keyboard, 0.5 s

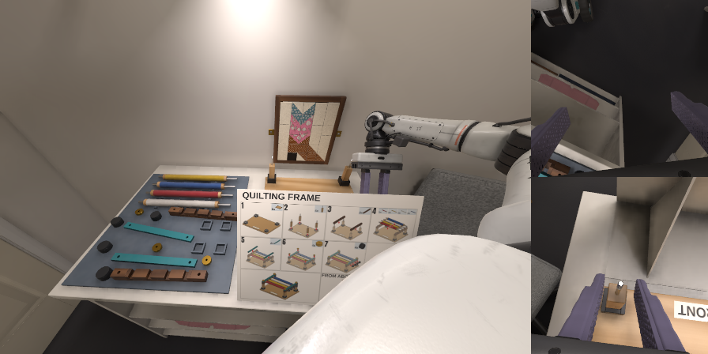R 334 429 364, -4 81 -58, -100 0 6, 38. L -437 348 -81, 0 100 0, -82 0 -57, 128. Base. Head -34 40. Camera 552, 0 64 76, 100 0 0

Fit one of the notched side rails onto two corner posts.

R> a8 r34 w3 e2 l1
